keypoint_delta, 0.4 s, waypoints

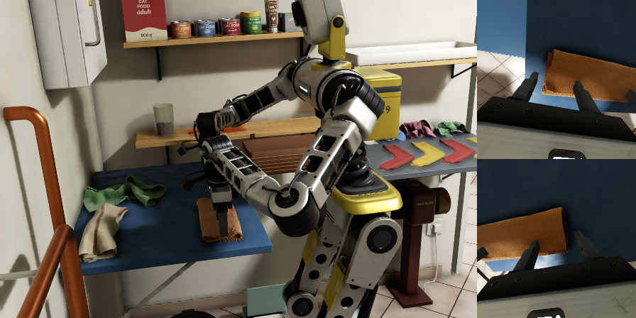R -100 543 1337, 2 99 -12, -14 13 98, 70. L -70 544 1125, -1 99 12, -14 -12 98, 70. Base. Camera 588, -2 31 95, 100 5 0

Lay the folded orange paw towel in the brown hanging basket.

R500523500500500500500500500 L499523500499500499500500499 B500500500
